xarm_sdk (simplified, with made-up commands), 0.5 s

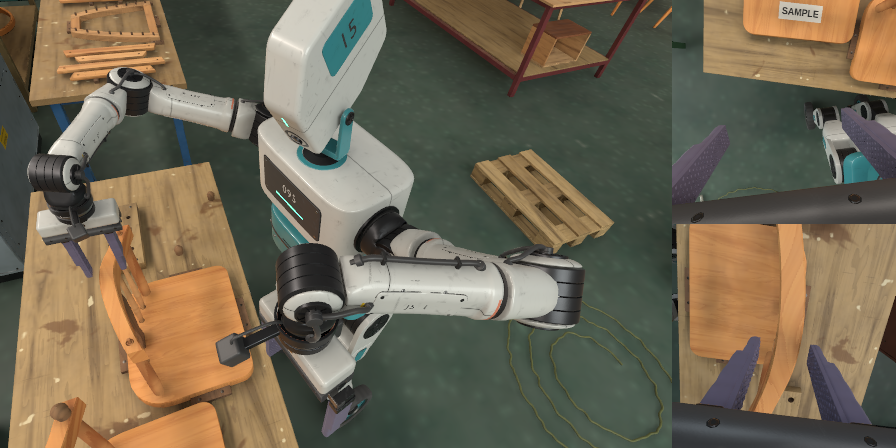R 506 -161 356, 0 1 -100, 96 -28 0, 54. L 355 336 519, 0 0 -100, 0 -100 0, 128. Base. Camera 498 508 1111, -47 -48 -74, -78 62 9
right.set_servo_cartesian([505.5, -160.9, 356.2, 179.9, -0.4, 73.6])
right.set_gripper_position(361)
left.set_servo_cartesian([355.0, 335.9, 518.5, 180.0, 0.0, 0.0])
left.set_gripper_position(850)
base.move(0.0, 0.0, 0.0)

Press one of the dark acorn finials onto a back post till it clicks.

right.set_servo_cartesian([453.5, -240.3, 375.9, 180.0, -0.3, 90.3])
right.set_gripper_position(321)
left.set_servo_cartesian([354.8, 335.5, 518.7, 180.0, 0.0, 0.1])
